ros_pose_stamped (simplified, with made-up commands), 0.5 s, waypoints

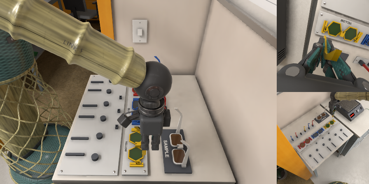R 910 -232 119, 2 0 -100, -32 95 0, 4. Base. Camera 990 -554 592, -26 72 -64, 94 34 0
pose: {position: {x: 0.9097, y: -0.2320, z: 0.1188}, orientation: {x: -0.164, y: 0.986, z: 0.001, w: 0.009}}
gripper: {position: 0.0038}
base: {forward: 0.0000, left: 0.0000, turn_left: 0.000}

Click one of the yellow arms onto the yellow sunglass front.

pose: {position: {x: 0.9008, y: -0.2345, z: 0.1028}, orientation: {x: -0.163, y: 0.986, z: 0.000, w: 0.014}}
gripper: {position: 0.0000}
